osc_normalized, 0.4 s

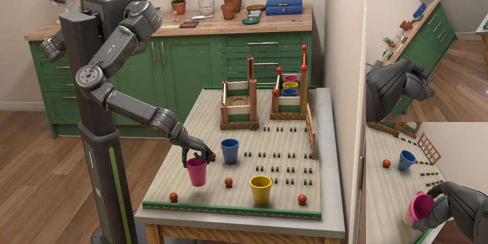R 21 -540 135, 0 0 -100, 96 -28 0, 63, tips 14 1 105, 18 79 106, 3 75 105, -8 34 55, -18 33 50. L 239 494 249, -1 3 -100, -90 -43 -1, 16, tips 12 -25 105, 20 -53 106, 5 -54 105, -8 -34 56, -18 -33 50. Base. Camera -662 -1671 910, 45 79 -43, 84 -54 -10

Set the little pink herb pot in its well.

[0.291, 0.249, 0.333, -0.002, 0.000, 0.044, -0.19, 0.000, 0.000, 0.000, 0.000, 0.000, 0.000, 0.000, 0.000, 0.000, 0.000, 0.000, 0.000, 0.000, 0.000, 0.000, -0.001, -0.001, 0.001, 0.000, 0.000, 0.000, 0.62, 0.000, 0.000, 0.000, 0.000, 0.000, 0.000, 0.000, 0.000, 0.000, 0.000, 0.000, 0.000, 0.000, 0.000, 0.000, 0.000, 0.000, 0.000]
